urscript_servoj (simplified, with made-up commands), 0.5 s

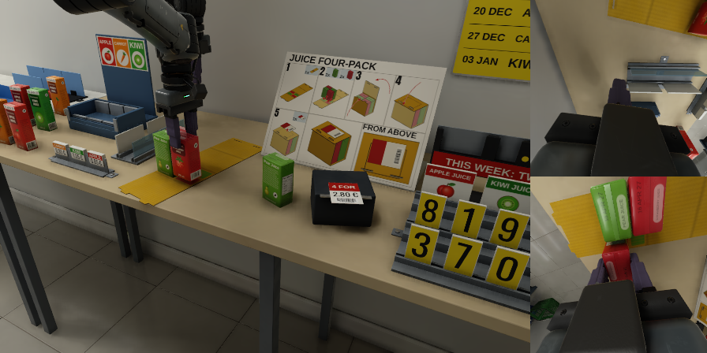R joints 0 33 -74 104 -26 -70 -32, 114 -85 114, 0 0 -100, 72 69 0, 40. L joints -42 26 -12 122 -34 -72 13, 143 225 181, 0 1 -100, -72 -69 -1, 0. Torso joints 774. Base. Camera 181 -948 458, 13 88 -46, 99 -14 1
right: servoj([0.0070, 0.5769, -1.2967, 1.8115, -0.4548, -1.2192, -0.5632])
right: rq_move(147)
left: servoj([-0.7280, 0.4451, -0.2012, 2.1230, -0.6007, -1.2545, 0.2259])
left: rq_move(255)
set_torso([0.774])
set_base([0.000, 0.000, 0.0000])

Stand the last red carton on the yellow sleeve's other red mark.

right: servoj([0.0169, 0.5583, -1.3109, 1.7856, -0.4419, -1.2124, -0.5657])
right: rq_move(154)
set_base([0.000, 0.000, -0.0001])
